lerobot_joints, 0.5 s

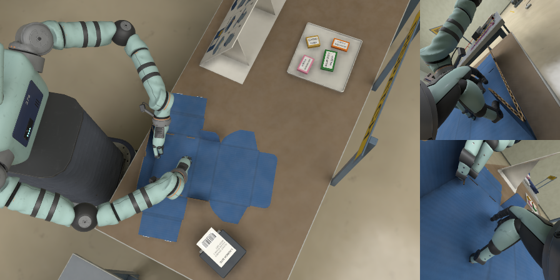R joints 64 22 -53 54 103 -65 -33, 574 -16 792, 0 1 -100, 20 98 1, 58, tips 13 -10 102, 13 85 105, 5 37 62. L joints 54 42 -58 91 107 -52 -31, 473 37 823, 3 -20 -98, -10 97 -21, 28, tips 12 -12 91, 13 -68 91, 5 -36 63. Torso joints 241. Base. Camera 838 -368 2422, -11 28 -95, 98 19 -6
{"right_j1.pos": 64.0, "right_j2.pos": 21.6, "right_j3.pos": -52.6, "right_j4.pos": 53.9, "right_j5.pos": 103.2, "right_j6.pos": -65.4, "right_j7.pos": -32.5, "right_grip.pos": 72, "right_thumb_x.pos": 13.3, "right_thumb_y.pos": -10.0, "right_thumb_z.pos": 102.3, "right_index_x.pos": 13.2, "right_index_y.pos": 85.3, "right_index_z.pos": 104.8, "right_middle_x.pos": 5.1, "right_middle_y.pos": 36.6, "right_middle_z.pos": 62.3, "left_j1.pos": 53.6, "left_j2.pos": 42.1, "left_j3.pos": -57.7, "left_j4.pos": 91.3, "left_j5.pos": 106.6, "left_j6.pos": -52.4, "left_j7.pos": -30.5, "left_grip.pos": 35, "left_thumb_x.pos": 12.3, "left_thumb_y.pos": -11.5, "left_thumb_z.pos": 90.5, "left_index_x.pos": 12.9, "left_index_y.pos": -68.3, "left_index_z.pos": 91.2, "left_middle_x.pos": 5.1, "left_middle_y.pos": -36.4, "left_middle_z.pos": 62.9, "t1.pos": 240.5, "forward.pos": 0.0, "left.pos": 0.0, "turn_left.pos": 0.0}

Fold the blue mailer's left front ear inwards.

{"right_j1.pos": 63.7, "right_j2.pos": 20.8, "right_j3.pos": -52.8, "right_j4.pos": 52.2, "right_j5.pos": 102.8, "right_j6.pos": -65.0, "right_j7.pos": -33.6, "right_grip.pos": 54, "right_thumb_x.pos": 15.3, "right_thumb_y.pos": -5.0, "right_thumb_z.pos": 103.3, "right_index_x.pos": 13.3, "right_index_y.pos": 73.6, "right_index_z.pos": 106.9, "right_middle_x.pos": 5.1, "right_middle_y.pos": 36.6, "right_middle_z.pos": 62.4, "left_j1.pos": 53.4, "left_j2.pos": 51.1, "left_j3.pos": -56.3, "left_j4.pos": 98.2, "left_j5.pos": 94.5, "left_j6.pos": -45.1, "left_j7.pos": -10.4, "left_grip.pos": 36, "left_thumb_x.pos": 12.7, "left_thumb_y.pos": -10.8, "left_thumb_z.pos": 90.5, "left_index_x.pos": 12.7, "left_index_y.pos": -68.4, "left_index_z.pos": 90.9, "left_middle_x.pos": 5.1, "left_middle_y.pos": -36.6, "left_middle_z.pos": 62.8, "t1.pos": 239.8, "forward.pos": 0.0, "left.pos": 0.0, "turn_left.pos": 0.0}
